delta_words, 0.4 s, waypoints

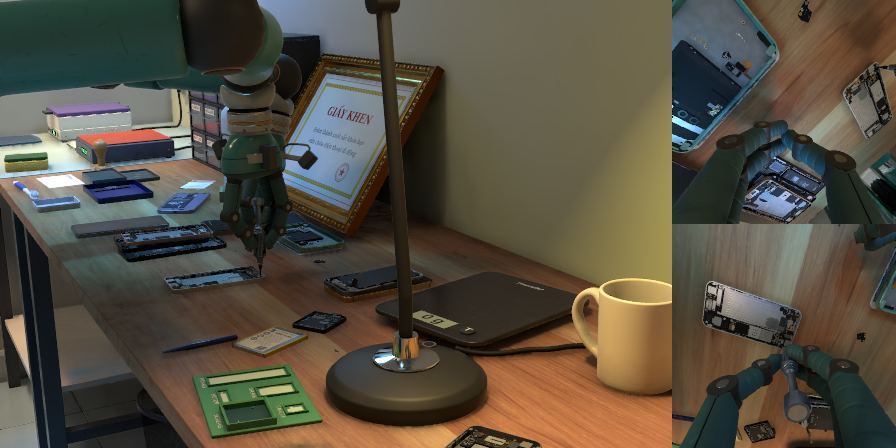R -118 330 1228, 1 100 0, 72 0 69, 3, tips 0 -9 145, 12 9 146, -12 13 145. L -137 353 1381, -20 95 -23, -34 -29 -90, 0, tips 0 6 145, 12 -4 146, -12 -3 146. Base. Camera 391, -1 25 97, 100 2 0

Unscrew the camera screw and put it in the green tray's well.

R down 2 near 2 ccw 21 close 3t500521489i500489495m500478490 L right 0t500498499i500502499m500502500 B500500500
